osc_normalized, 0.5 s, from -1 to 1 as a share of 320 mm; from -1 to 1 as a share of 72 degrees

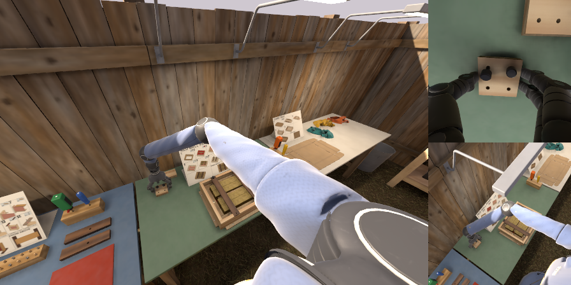R 881 -1 26, 0 0 -100, -8 -100 0, 79, tips 0 -53 177, 15 49 178, -15 49 178. Base. Camera 137 -45 931, 71 -38 -60, -47 -88 0

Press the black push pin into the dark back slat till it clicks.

[0.022, 0.105, 0.003, -0.001, -0.003, -0.050, 0.15, 0.000, 0.000, 0.000, 0.000, 0.000, 0.000, 0.000, 0.000, 0.000, 0.000, 0.000, 0.000]
